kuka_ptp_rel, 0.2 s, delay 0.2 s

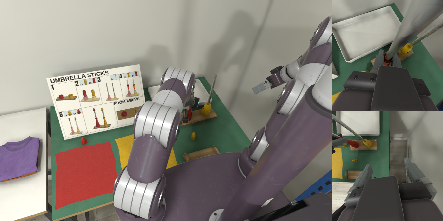R joints 52 14 23 103 49 36 -101, 390 -457 1051, 49 9 -87, 17 -99 0, 94. L joints -38 46 36 68 0 -15 0, 536 -185 899, 57 -44 -69, -62 -78 0, 24. Torso joints 746. Base. Camera -156 227 1680, 63 -26 -74, -33 -94 5

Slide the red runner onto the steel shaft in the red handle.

R: PTP_REL {A1 0.02, A2 -0.06, A3 0.02, A4 0.05, A5 0.03, A6 0.00, A7 -0.05}
L: PTP_REL {A1 0.04, A2 -0.01, A3 0.13, A4 0.06, A5 -0.28, A6 -0.30, A7 -0.03}
L: GRIP(56.2)
